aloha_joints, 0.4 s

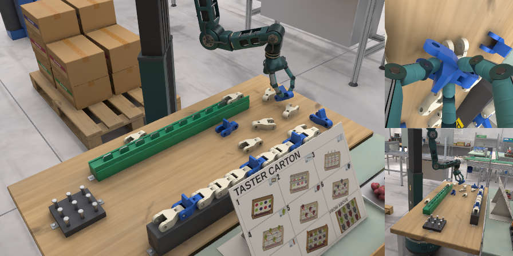R joints 18 3 106 9 -112 38, 428 -135 73, 38 -39 -84, 47 -70 53, 27, tips 0 -21 152, 19 11 152, -20 11 152. Torso joints 811. Base. Camera 262 -1548 921, -12 80 -59, 99 13 -4
[0.313, 0.046, 1.843, 0.153, -1.948, 0.661, 0.19, 0.000, -0.021, 0.152, 0.019, 0.011, 0.152, -0.020, 0.011, 0.152, 0.811, 0.000, 0.000, 0.000]

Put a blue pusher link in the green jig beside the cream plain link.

[0.412, -0.025, 1.908, -0.024, -1.952, 0.232, 0.08, 0.000, -0.013, 0.149, 0.009, 0.004, 0.147, -0.009, 0.005, 0.146, 0.811, 0.000, 0.000, 0.000]
